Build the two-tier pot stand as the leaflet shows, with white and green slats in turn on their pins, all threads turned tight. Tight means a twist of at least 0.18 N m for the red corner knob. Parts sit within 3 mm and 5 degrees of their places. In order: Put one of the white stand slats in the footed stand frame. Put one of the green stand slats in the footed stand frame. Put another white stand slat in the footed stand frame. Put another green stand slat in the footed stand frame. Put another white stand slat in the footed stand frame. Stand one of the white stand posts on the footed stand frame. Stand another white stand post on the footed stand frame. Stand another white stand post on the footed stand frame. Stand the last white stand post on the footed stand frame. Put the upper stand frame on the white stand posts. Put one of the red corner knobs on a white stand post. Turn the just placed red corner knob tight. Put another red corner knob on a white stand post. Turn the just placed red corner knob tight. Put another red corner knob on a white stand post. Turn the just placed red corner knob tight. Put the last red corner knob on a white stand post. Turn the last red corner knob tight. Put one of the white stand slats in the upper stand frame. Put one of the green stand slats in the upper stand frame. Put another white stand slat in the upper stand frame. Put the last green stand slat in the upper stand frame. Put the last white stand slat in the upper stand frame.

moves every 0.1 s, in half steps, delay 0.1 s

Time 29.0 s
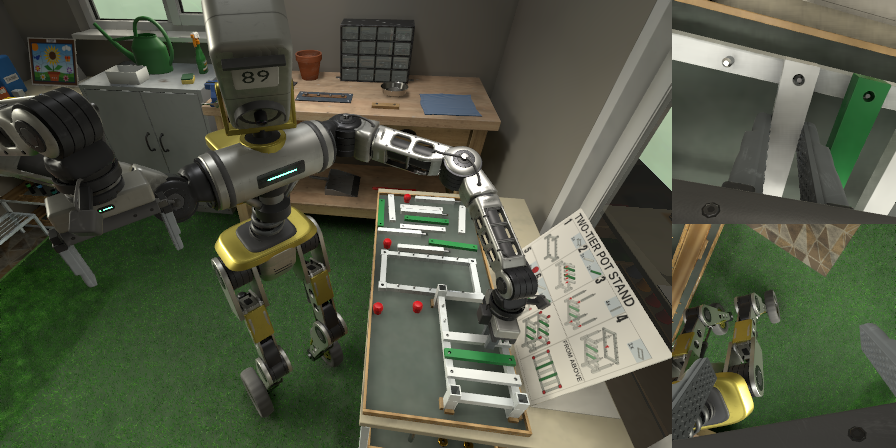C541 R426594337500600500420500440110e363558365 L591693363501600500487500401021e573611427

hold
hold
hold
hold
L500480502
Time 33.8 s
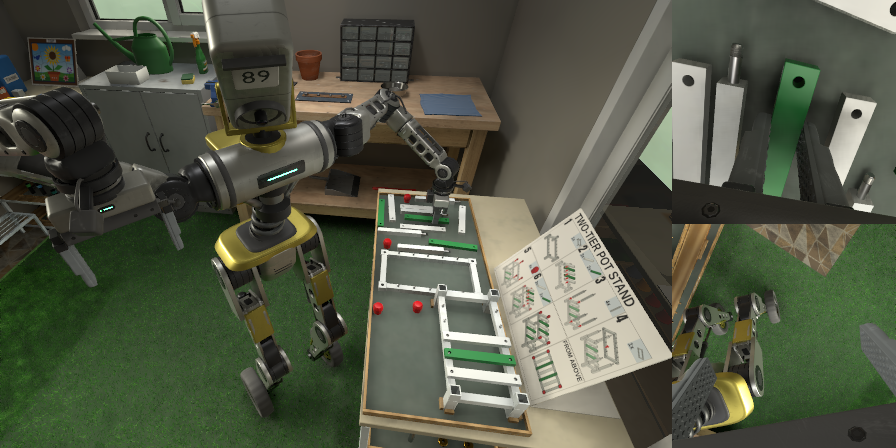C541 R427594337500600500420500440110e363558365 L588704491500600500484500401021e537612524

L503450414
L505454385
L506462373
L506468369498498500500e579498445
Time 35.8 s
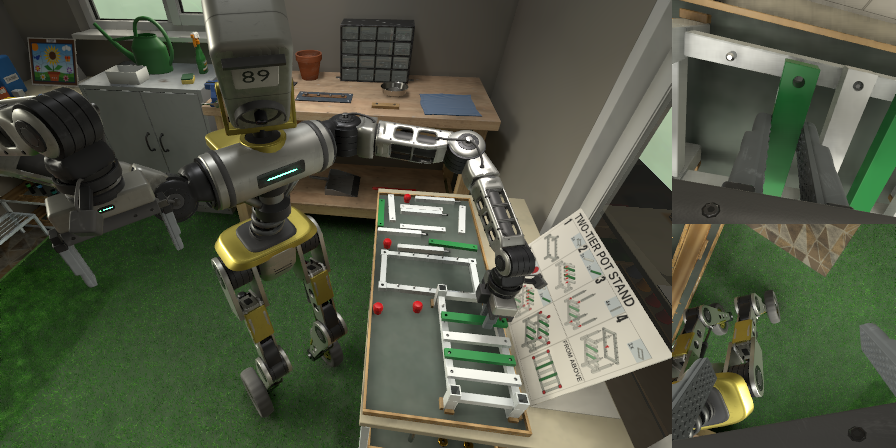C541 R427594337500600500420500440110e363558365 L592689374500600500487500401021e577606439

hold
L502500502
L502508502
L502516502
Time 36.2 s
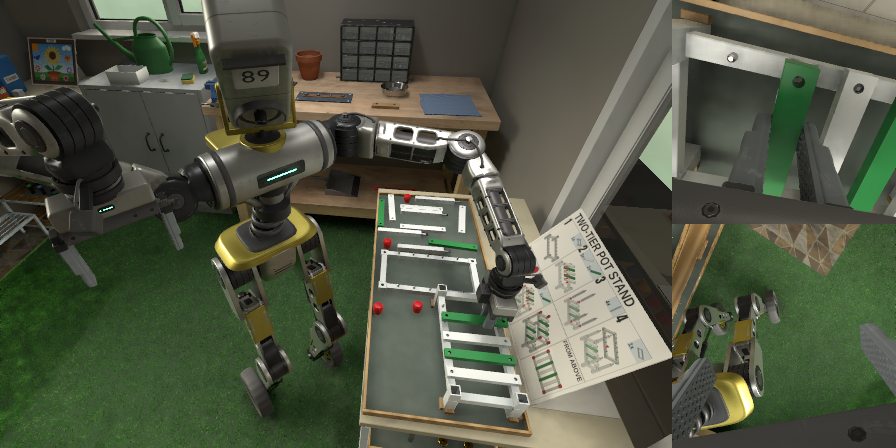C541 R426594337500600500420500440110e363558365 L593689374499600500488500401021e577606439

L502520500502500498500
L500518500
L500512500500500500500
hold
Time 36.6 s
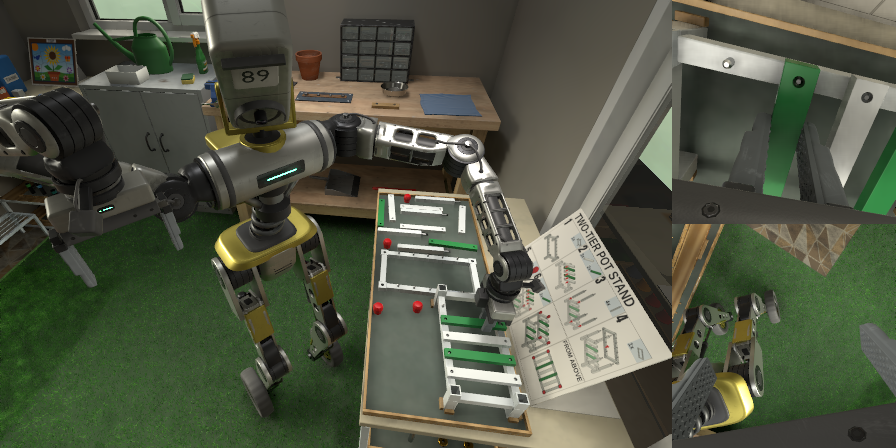C541 R426594336500600500420500440110e363558365 L593693374500600501488501401021e577608438

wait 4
L500502502
hold
hold
hold
L500504500500500500510
hold
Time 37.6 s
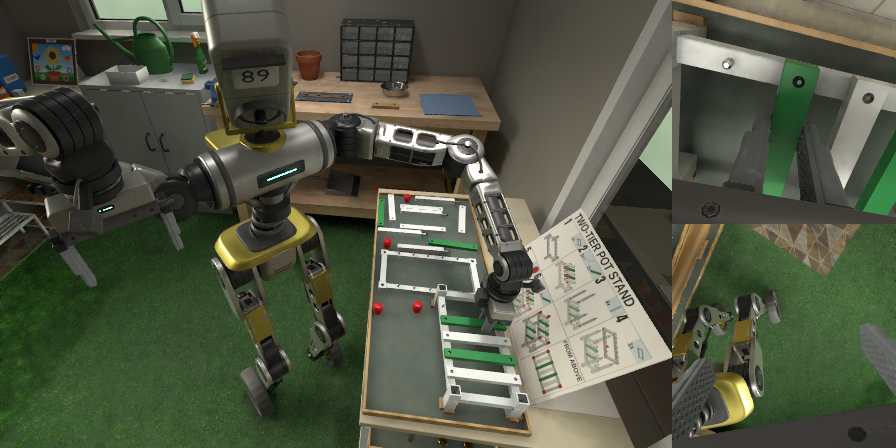C541 R426594337500600500420500440110e363558365 L593693374500600500488500401021e577609438

hold
hold
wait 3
L500480500
L498464508
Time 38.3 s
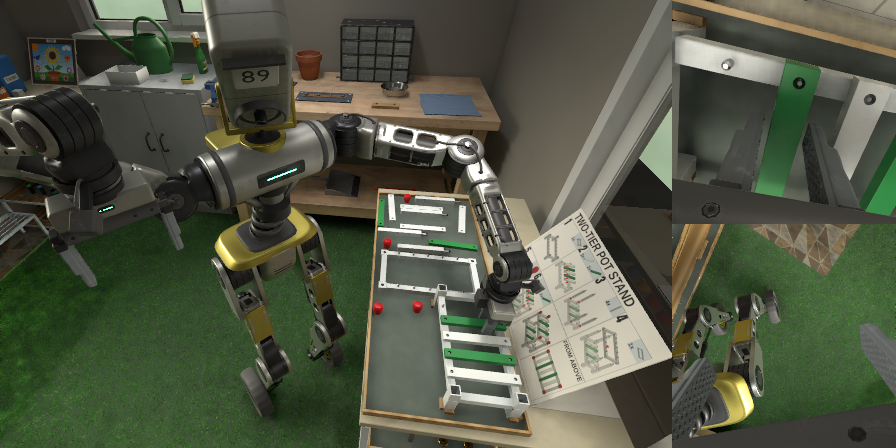C541 R426594337500600500420500440110e363558365 L593693374500600500487500401031e577609438

L496462540
Re500500502 L493472577500500500505e515470579
L490484605
L487494617
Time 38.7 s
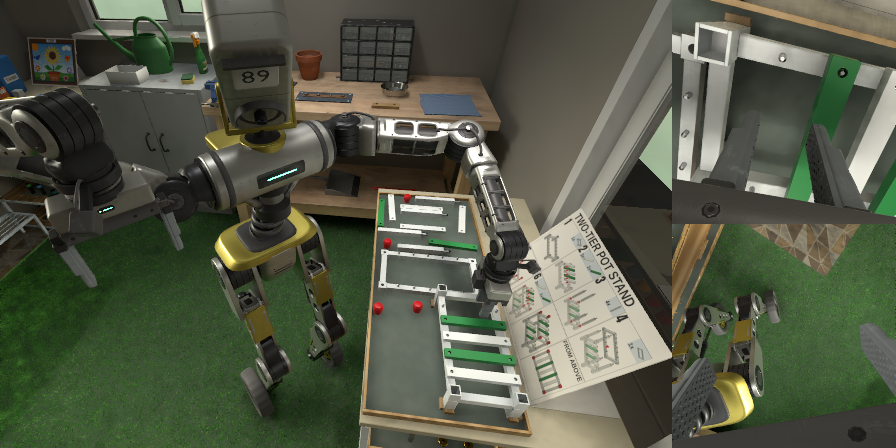C541 R427594337500600500420500440110e363558365 L592686385500600500487500401036e579604448

L487500621
L487504621500500500494
L488508623
L488510623
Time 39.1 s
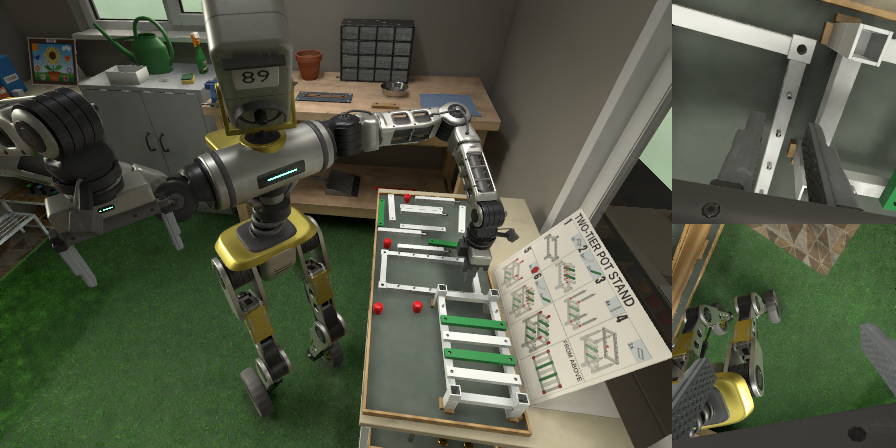C541 R426594337500600500420500440110e363558366 L589686411501600499487500401030e578603474

L487510621502500502500
L487512621
L487514621
L487516621e420518593
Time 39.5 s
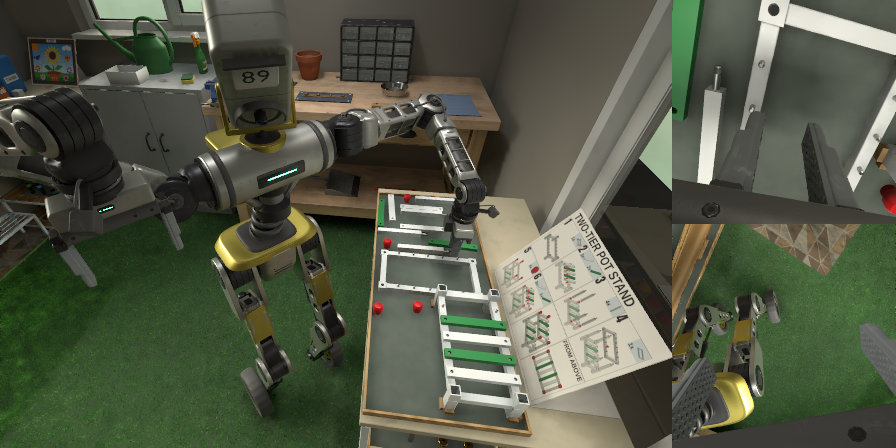C541 R426594337500600500420500440110e363558366 L586688438500600500488500401030e567606499

L489516619e415520583
L487520617
L487524619
L489526611
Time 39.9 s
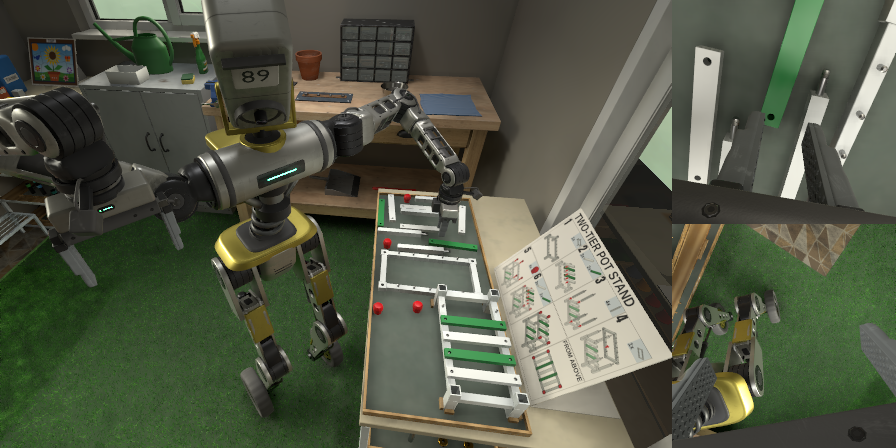C541 R426594337500600500420500440110e363558366 L584692464500600500487500401030e549609517

L493526585e448500529
L495524554
L497516524
hold
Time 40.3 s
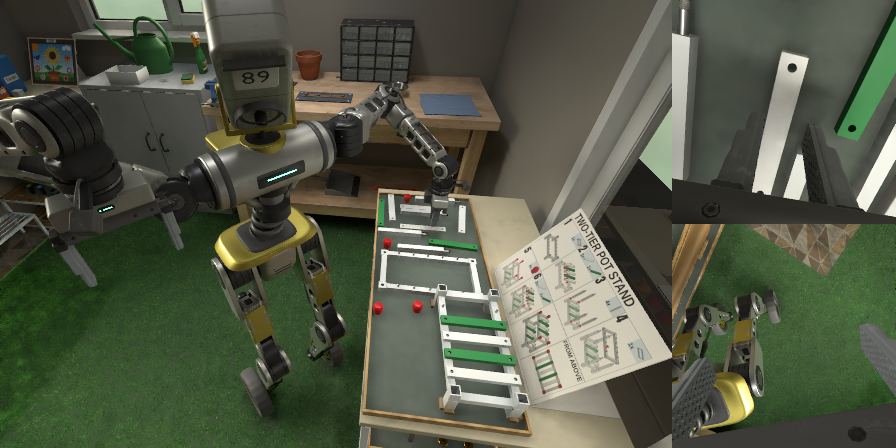C541 R426594337500600500420500440110e363558366 L582698480500600500487500401030e537609524

hold
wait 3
L502498500
hold
hold
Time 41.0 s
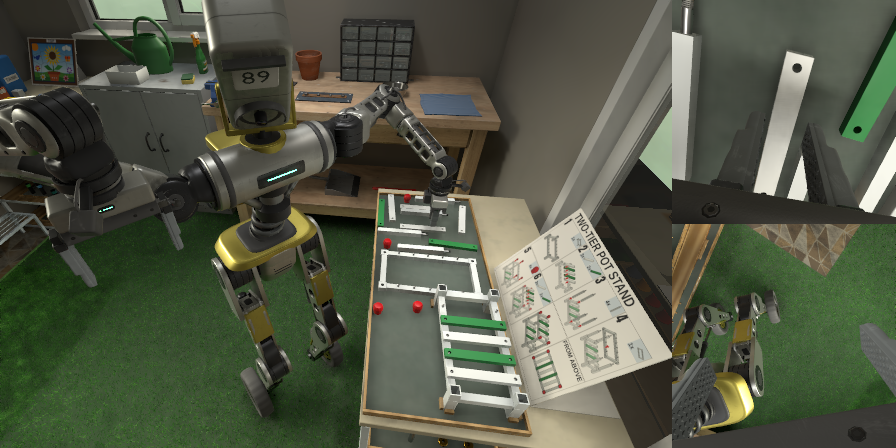C541 R426594337500600500420500440110e363558366 L582698480500600500488500401030e537609524

hold
L498520500
L498540500
L500546498500502500500
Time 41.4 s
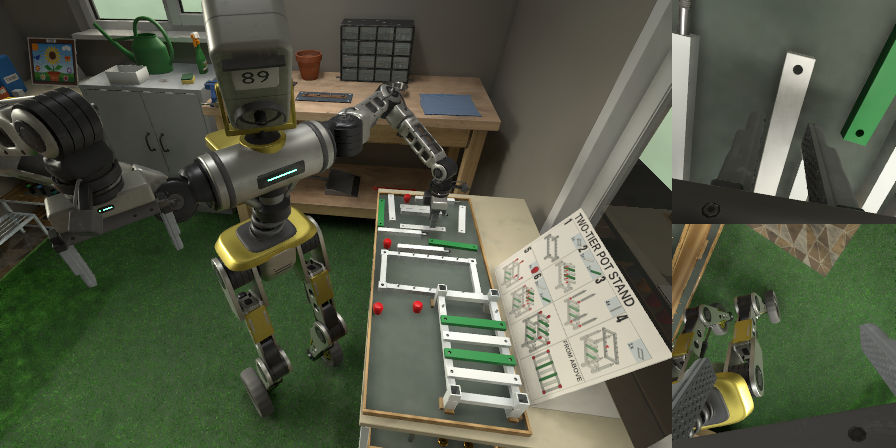C541 R426594337500600500420500440110e363558366 L582701480500600500488500401030e538609524

L500538500
L500522500
hold
hold
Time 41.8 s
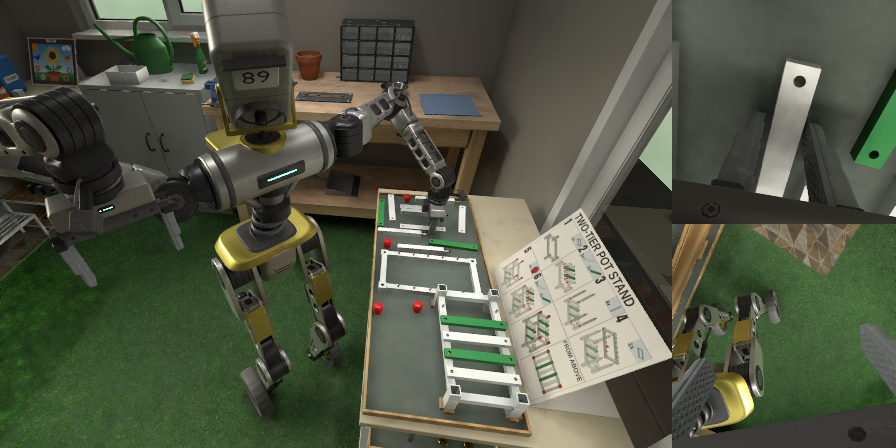C541 R426594337500600500420500440110e363558366 L582707480500600500487500401030e542609522

hold
L500500500500500500470
hold
hold
hold
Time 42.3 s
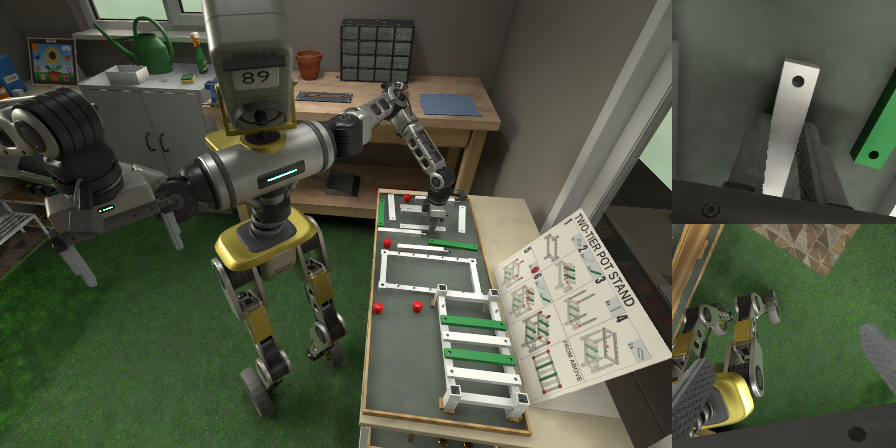C541 R426594337500600500420500440110e363558366 L582707480500600500487500401021e542609522

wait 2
L500480500
L500458494
L504438466
L508432435
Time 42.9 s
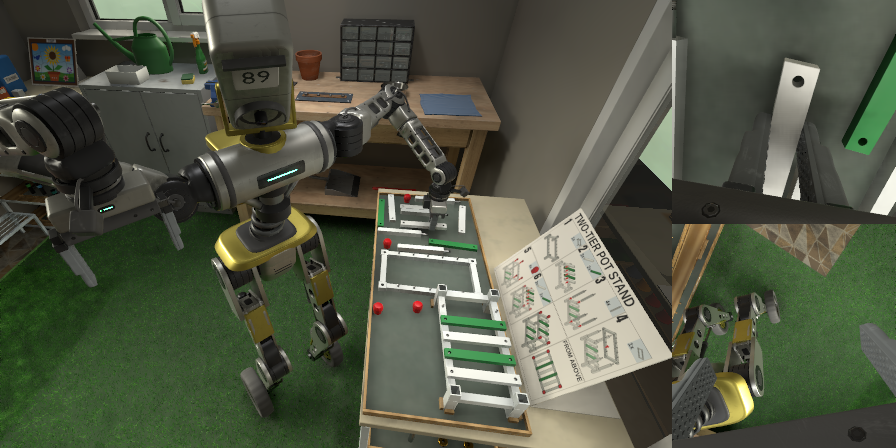C541 R426594337500600500420500440110e363558366 L582701479500600500487500401021e540608523

L512438405e546504471
L515448385e567506456
L516458377e582498439
L516468375e586494425
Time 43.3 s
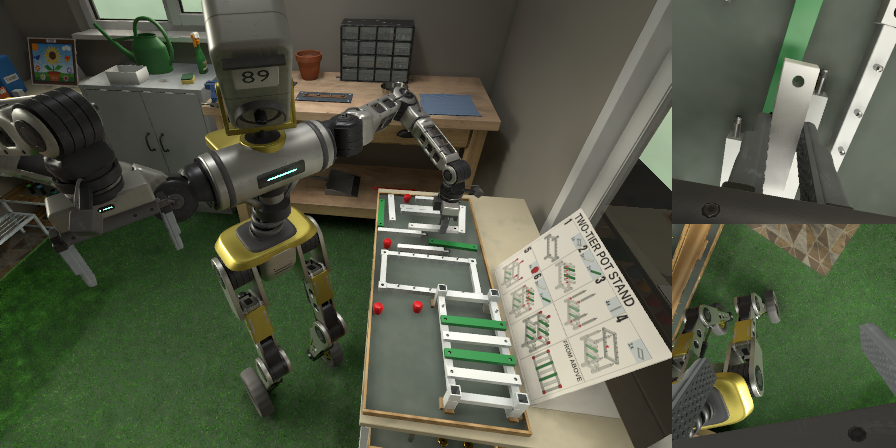C541 R426594337500600500420500440110e363558366 L585689457500600500487500401021e549608517

L516472373
L516476371
L516482371
L518488371
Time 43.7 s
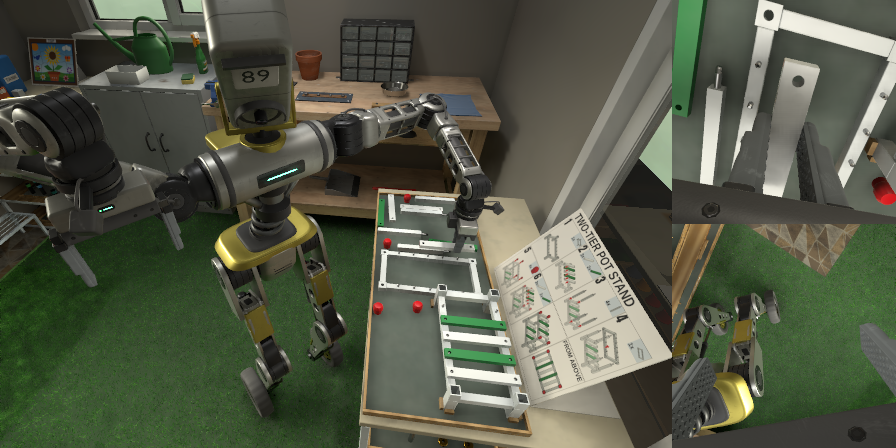C541 R426594337500600500420500440110e363558366 L588683430500600501487501401021e567606498

L516494371498500500500
L516498371
L516510373e524498370
L515520381e512502375
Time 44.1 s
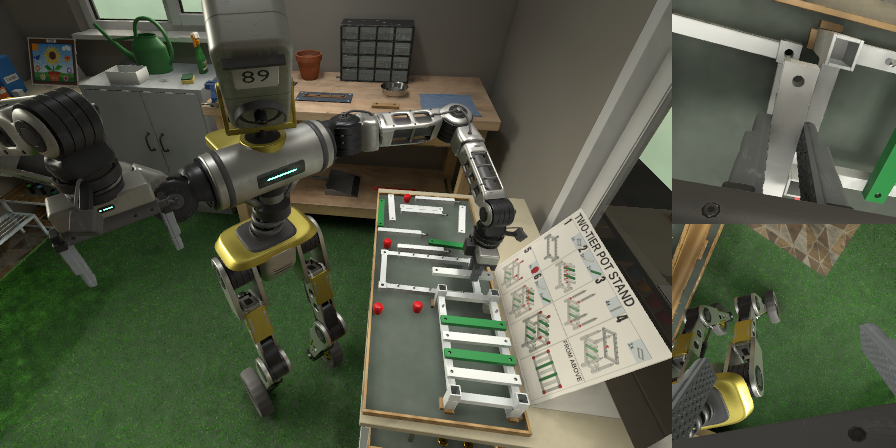C541 R426594337500600500420500440110e363558366 L592682402499600500487500401021e578603472

L511532413
L507536451
L505524480
hold
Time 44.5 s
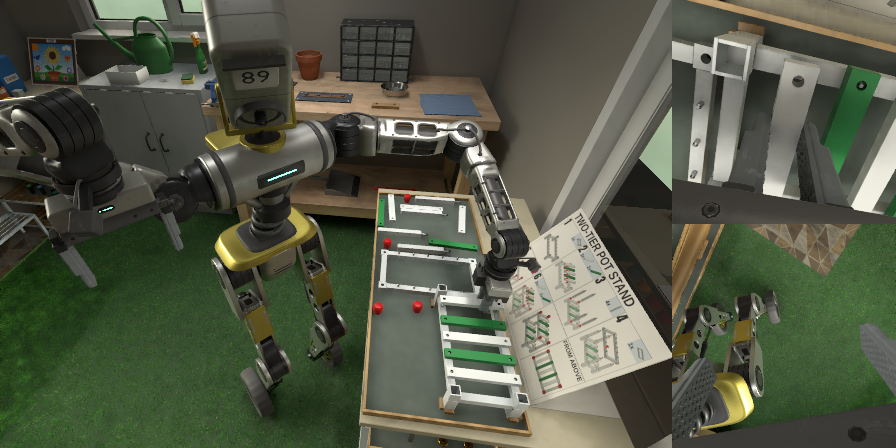C541 R427594336500600500420500440110e363558366 L594689385499600500487500401021e579605451

hold
L500500502
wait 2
L500500502
hold
L500500502
hold
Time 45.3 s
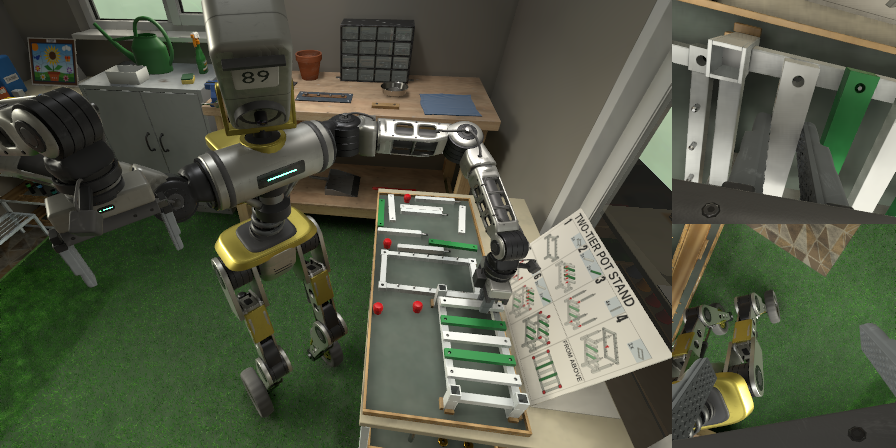C541 R426594337500600500420500440110e363558366 L594689385500600500487500401021e579606450

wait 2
L502508500
L502516500500500498500
L500520498
L500518500
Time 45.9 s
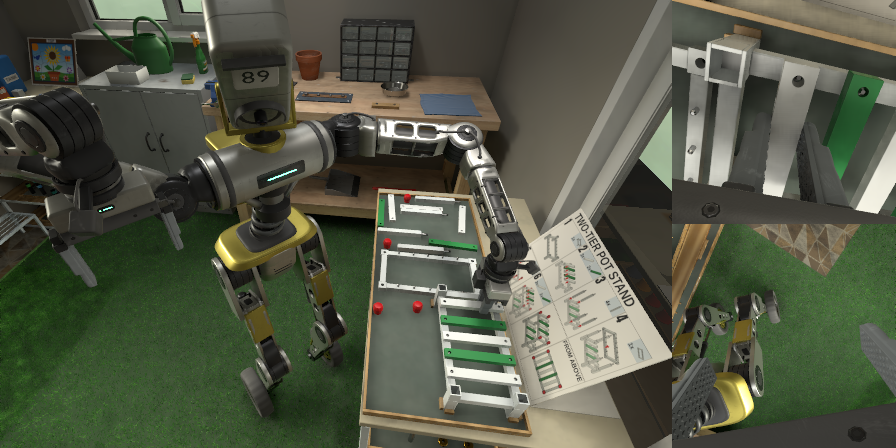C541 R426594337500600500420500440110e363558366 L594691386500600500487500401021e579607450

L500512500
hold
hold
L500502500500500500510
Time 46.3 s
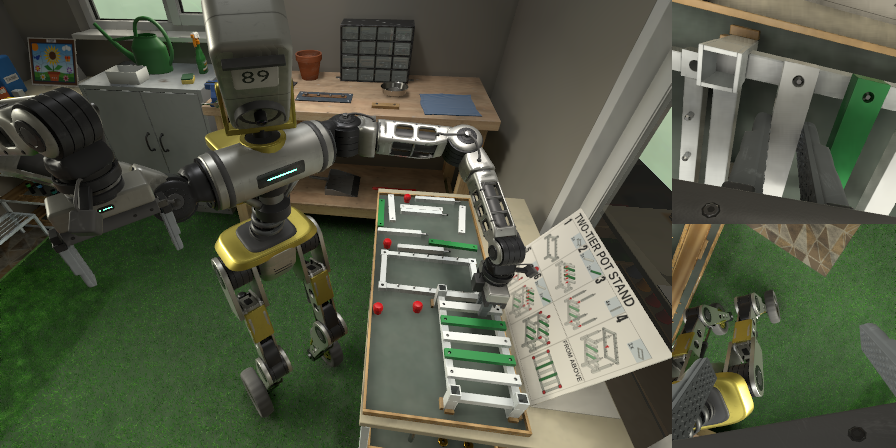C541 R426594337500600500420500440110e363558366 L594693385500600500487500401021e579608449

hold
hold
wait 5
L500500498
hold
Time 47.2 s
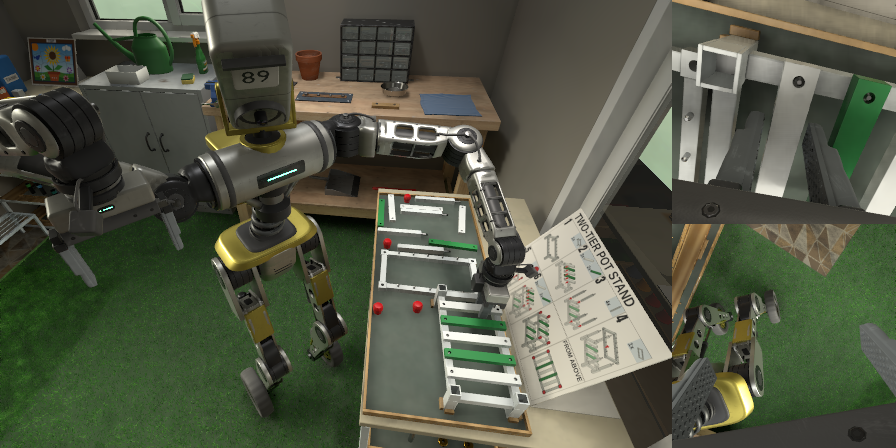C541 R426594337500600500420500440110e363558366 L594693385500600500487500401031e579608449

hold
hold
L500480502
L498460508500494498500
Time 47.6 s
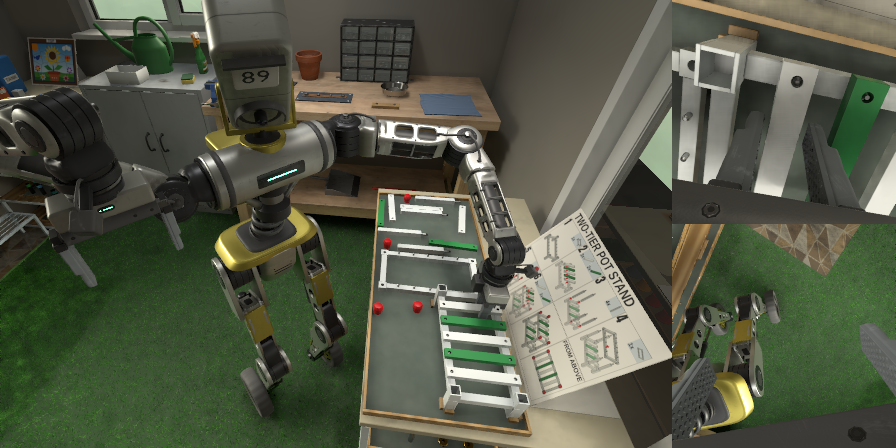C541 R426594337500600500420500440110e363558366 L594693385500600500487500401031e579608449

L500450536500476494500
L502454570501454488500
L504468600503434484500e496476592
L503482616505420482469
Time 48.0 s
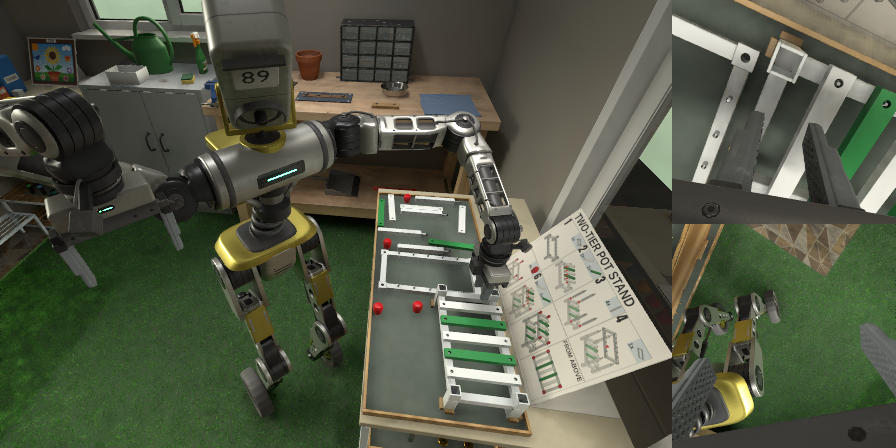C541 R426594337500600500420500440110e363558366 L594683396507600501511500401031e580603459

L501494618509414481500
L501502614513412481500
L501504606515410483500
L496506604517410487500
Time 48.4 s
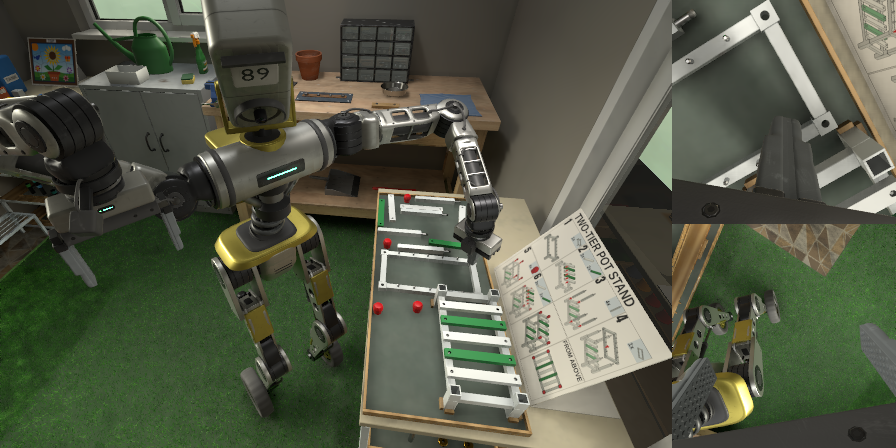C541 R426594337500600500420500440110e363557365 L595682421516597515568500427000e577602478

L494508601519410489500
L494508599522410493500
L492508597524410497500
L488510595524412501500
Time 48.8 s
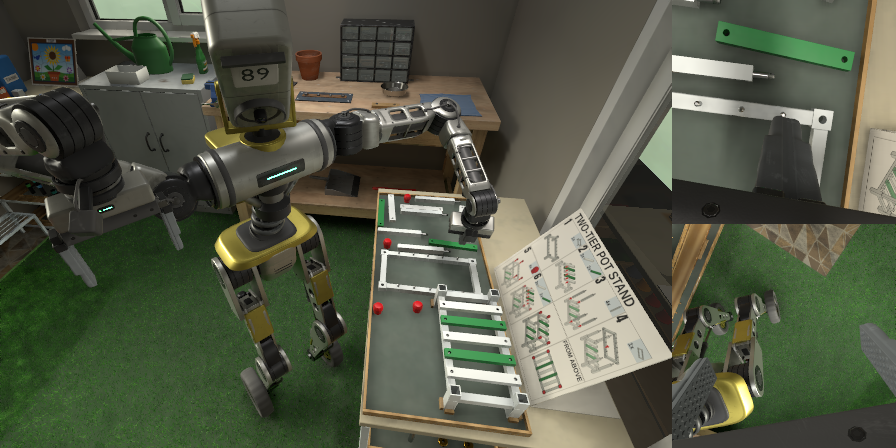C541 R426594337500600500420500440110e363557365 L594683442505593537599500486000e574604486

L488510593524412503500
L486510593522412507500
L484512595521412511500
L484514595517412513500
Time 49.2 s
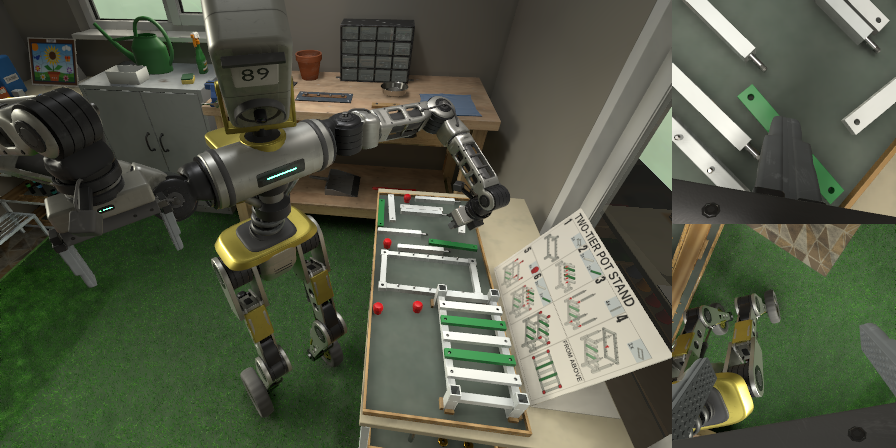C541 R426594337500600500420500440110e363557365 L591686463473585546587501550000e572606491

L484518599515412515500
L484520603513414517500
L486524605509422517500
L486528603505436516500
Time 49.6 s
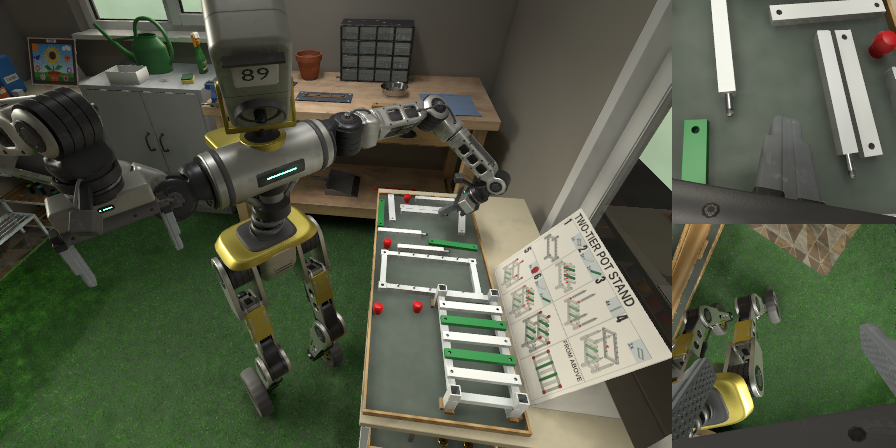C541 R426594337500600500420500440110e363557365 L587690485438575525538500593000e568607496

L489528579502462508500
L493526553502484502500
L495516524
L498506508
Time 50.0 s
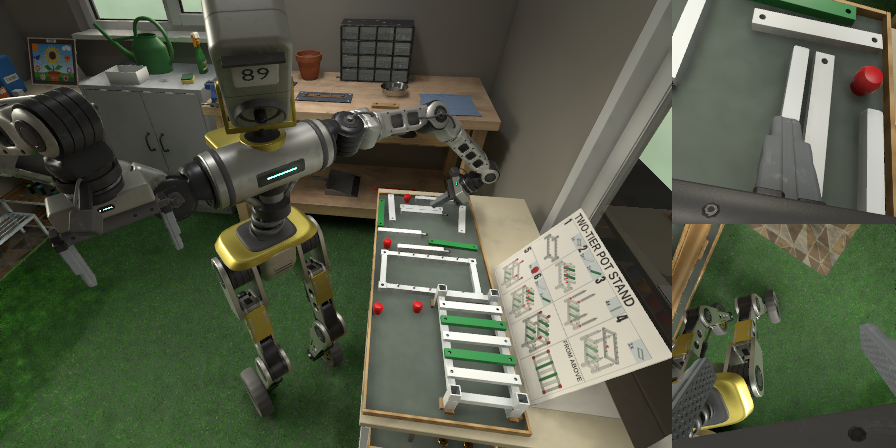C541 R426594337500600500420500440110e363557365 L585695500430571509513500599000e569609495

hold
hold
L492514500e498508502
L486526501e500512500
L488532503
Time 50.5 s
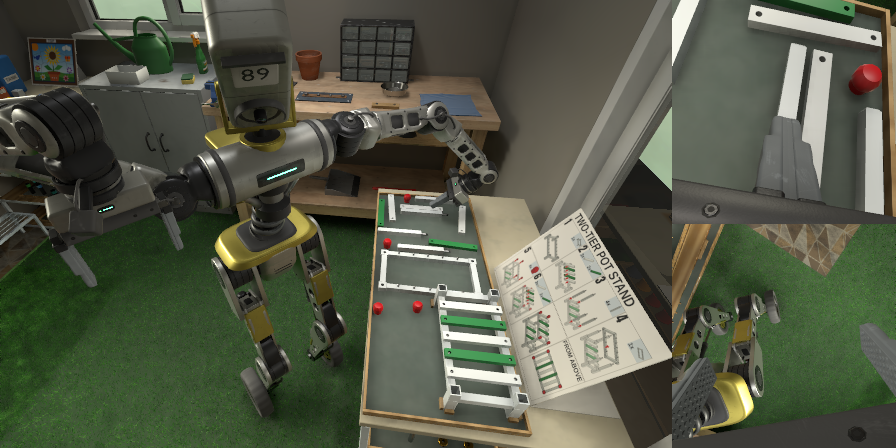C541 R426594337500600500420500440110e363558365 L584697500430571510514500599000e569610495

L494532500
L496520496
L497508490
L497508486
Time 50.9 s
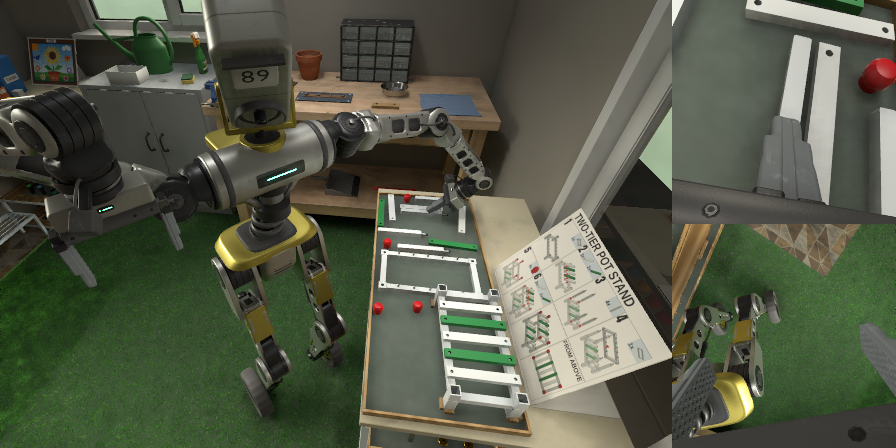C541 R426594336500600500420500440110e363558366 L583702501430571510514499599000e570613493

L497506484498500500500
L497498486
L500490492498500500524
L500486498
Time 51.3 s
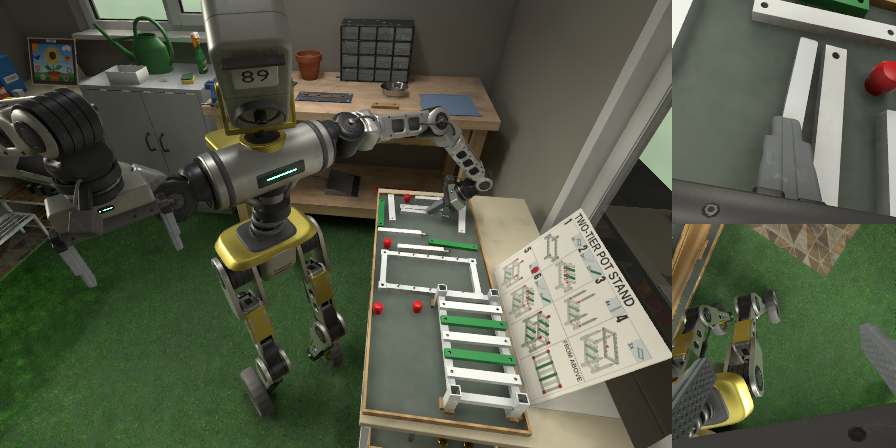C541 R426595336500600500420500440110e363558366 L582702498430570510514500599000e570612494

L500488500
hold
hold
hold
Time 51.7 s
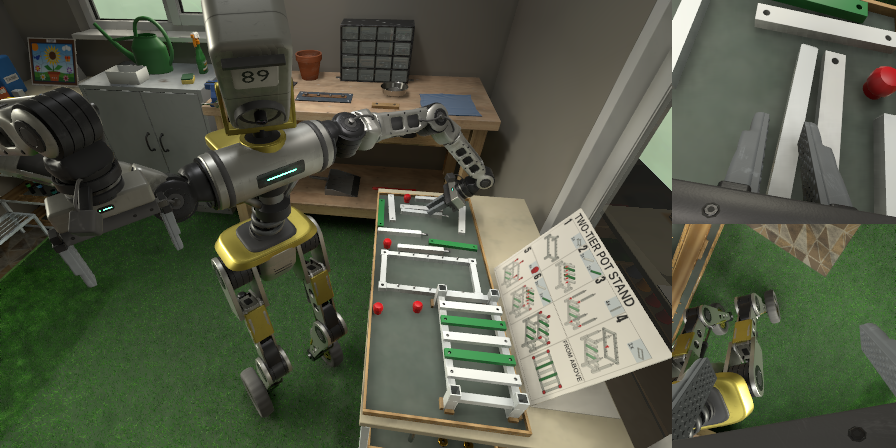C541 R426594337500600500420500440110e363558366 L582700498430570510514500599024e569611495

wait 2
L506504504500504500500
L510510507500508500500
L506514508500508500500
L502514506
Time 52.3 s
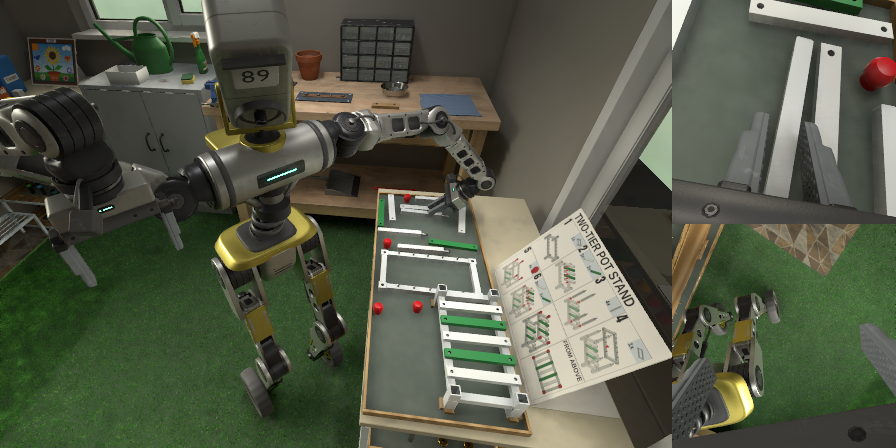C541 R426594337500600500420500440110e363558366 L584701499430570512517500598024e570612494

L498514502
L496516500
L494516500
L494514500
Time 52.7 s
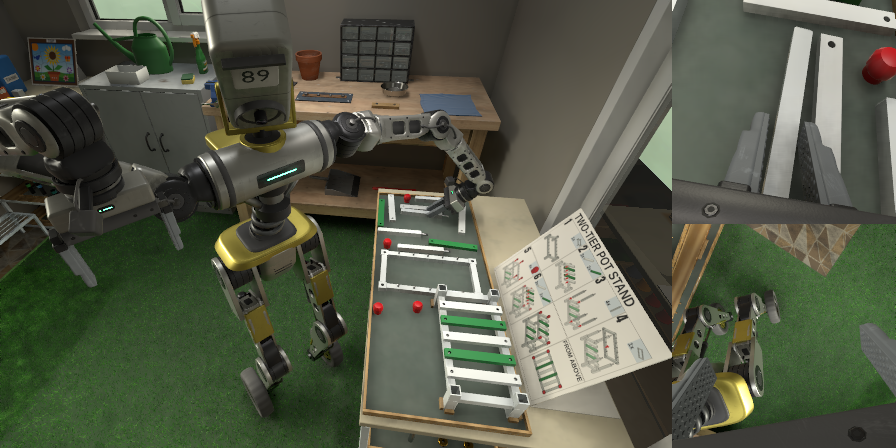C541 R426594337500600500420500440110e363558366 L583704500430570513518500598024e570614492

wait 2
L500500500
hold
L500500500500500500476
hold
